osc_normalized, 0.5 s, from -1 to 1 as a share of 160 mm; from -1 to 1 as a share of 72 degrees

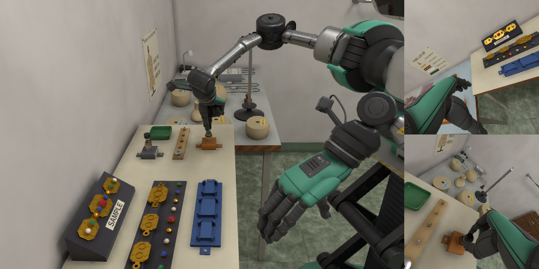R 462 -398 904, -1 0 -100, -49 -87 1, 6, tips 16 31 124, 16 60 125, 7 44 64, -10 41 57, -21 41 52. L 458 180 992, 0 0 -100, -100 0 0, 96, tips 15 12 123, 21 -106 124, 4 -106 125, -12 -107 122, -28 -104 102. Base. Camera 696 551 1388, -19 -86 -47, -97 24 -5

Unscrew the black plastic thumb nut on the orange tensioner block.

[0.010, -0.002, -0.002, 0.012, 0.001, 0.812, 1.00, 0.000, 0.000, 0.000, 0.000, 0.000, 0.000, 0.000, 0.006, -0.006, -0.006, 0.005, -0.004, -0.002, 0.006, -0.004, 0.000, 0.000, 0.000, 0.000, 0.000, 0.000, -1.00, 0.000, 0.000, 0.000, 0.000, 0.000, 0.000, 0.000, 0.000, 0.000, 0.000, 0.000, 0.000, 0.000, 0.000, 0.000, 0.000, 0.000, 0.000]
